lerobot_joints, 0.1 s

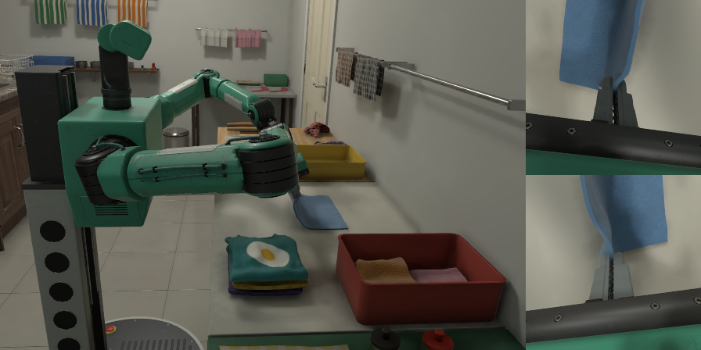R joints 106 33 -101 118 -101 61 -3, 547 -21 122, 36 32 -87, 92 -1 38, 3. L joints 113 59 -111 124 -94 56 -26, 547 199 123, 38 -32 -87, -92 0 -40, 3. Torso joints 504. Base. Camera 315 -1192 610, 11 93 -34, 99 -10 3
{"right_j1.pos": 105.8, "right_j2.pos": 32.8, "right_j3.pos": -101.1, "right_j4.pos": 118.1, "right_j5.pos": -101.2, "right_j6.pos": 61.1, "right_j7.pos": -3.0, "right_grip.pos": 2, "left_j1.pos": 113.4, "left_j2.pos": 58.7, "left_j3.pos": -110.5, "left_j4.pos": 124.2, "left_j5.pos": -93.6, "left_j6.pos": 56.2, "left_j7.pos": -26.2, "left_grip.pos": 3, "t1.pos": 504.1, "forward.pos": 0.0, "left.pos": 0.0, "turn_left.pos": 0.0}

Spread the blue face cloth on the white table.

{"right_j1.pos": 104.5, "right_j2.pos": 32.7, "right_j3.pos": -102.6, "right_j4.pos": 121.6, "right_j5.pos": -103.2, "right_j6.pos": 60.9, "right_j7.pos": 1.0, "right_grip.pos": 3, "left_j1.pos": 112.6, "left_j2.pos": 59.8, "left_j3.pos": -112.8, "left_j4.pos": 127.7, "left_j5.pos": -95.7, "left_j6.pos": 55.5, "left_j7.pos": -23.5, "left_grip.pos": 3, "t1.pos": 503.7, "forward.pos": 0.0, "left.pos": 0.0, "turn_left.pos": 0.0}
